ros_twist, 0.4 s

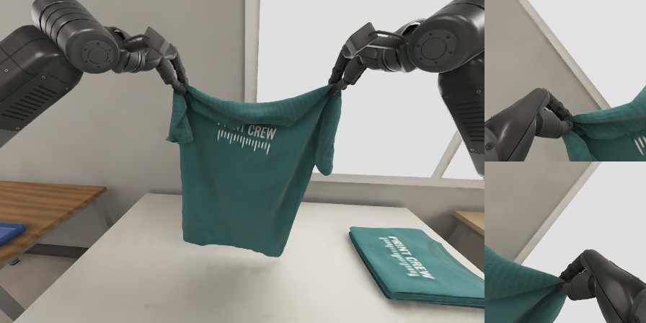R 564 -178 1451, 70 12 -71, 70 11 71, 0, tips 16 37 126, 21 50 126, 4 51 126, -12 47 122, -28 49 109. L 567 208 1452, 69 -13 -71, -70 13 -70, 0, tips 15 -38 125, 21 -52 126, 4 -54 126, -13 -47 122, -28 -49 109. Base. Head 5 24. Camera 93 8 1458, 90 8 -42, 9 -100 0

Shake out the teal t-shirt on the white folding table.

right_twist: {linear: {x: -0.020, y: -0.024, z: 0.051}, angular: {x: 0.09, y: -0.29, z: 0.26}}
right_gripper: {position: 0.000}
right_thumb: {thumb_x: 0.000, thumb_y: 0.000, thumb_z: 0.000}
right_index: {index_x: 0.000, index_y: 0.000, index_z: 0.000}
right_middle: {middle_x: 0.000, middle_y: 0.000, middle_z: 0.000}
right_ring: {ring_x: 0.000, ring_y: 0.000, ring_z: 0.000}
right_little: {little_x: 0.000, little_y: 0.000, little_z: 0.000}
left_twist: {linear: {x: -0.019, y: -0.018, z: 0.014}, angular: {x: -0.09, y: -0.28, z: -0.25}}
left_gripper: {position: 0.000}
left_thumb: {thumb_x: 0.000, thumb_y: 0.000, thumb_z: 0.000}
left_index: {index_x: 0.000, index_y: 0.000, index_z: 0.000}
left_middle: {middle_x: 0.000, middle_y: 0.000, middle_z: 0.000}
left_ring: {ring_x: 0.000, ring_y: 0.000, ring_z: 0.000}
left_little: {little_x: 0.000, little_y: 0.000, little_z: 0.000}
cmd_vel: {linear: {x: 0.000, y: 0.000}, angular: {z: 0.000}}
head: {pan: 0.00, tilt: 0.00}
